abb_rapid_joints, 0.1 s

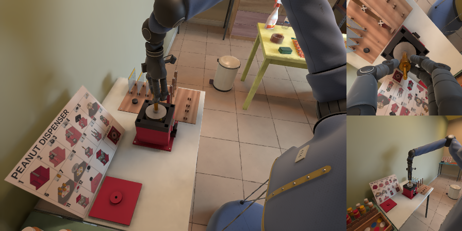R joints 137 20 -123 105 -65 38 27, 719 -60 256, 0 0 -100, -80 60 0, 26, tips 0 -25 176, 15 24 178, -15 24 178. Torso joints 497. Base. Camera 402 451 788, 28 -61 -74, -89 -46 5
MoveAbsJ [137.1,20.4,-123.5,105.1,-64.9,38.1,26.8], vmax, fine, tool0;
g_MoveTo 25.8;
Set_thumb [0.0,-24.6,176.5];
Set_index [15.2,23.7,178.1];
Set_middle [-15.2,23.6,178.2];
Set_torso [497.3];
Set_base [0.0,0.0,0.0];

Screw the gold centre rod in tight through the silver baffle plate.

MoveAbsJ [138.9,19.2,-126.3,105.2,-61.6,39.3,2.3], vmax, fine, tool0;
g_MoveTo 26.0;
Set_thumb [0.0,-24.5,176.4];
Set_index [15.2,22.9,178.0];
Set_middle [-15.2,23.9,178.3];
Set_base [-0.1,0.0,0.0];
